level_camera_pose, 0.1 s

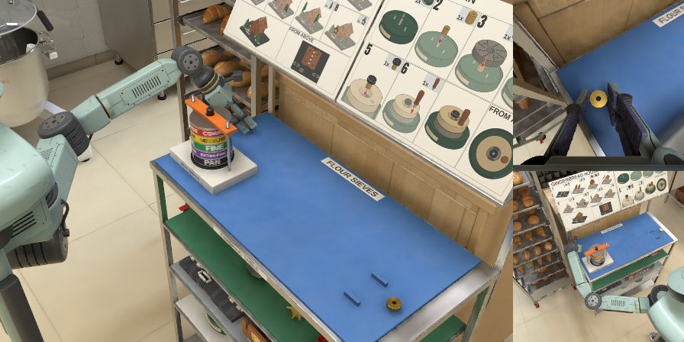R -26 924 1370, 62 78 3, 5 0 -100, 30. Camera 962, 0 63 78, 100 0 0
R493731593562578503505500400030

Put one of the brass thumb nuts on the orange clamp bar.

R493732593562579504505500400000
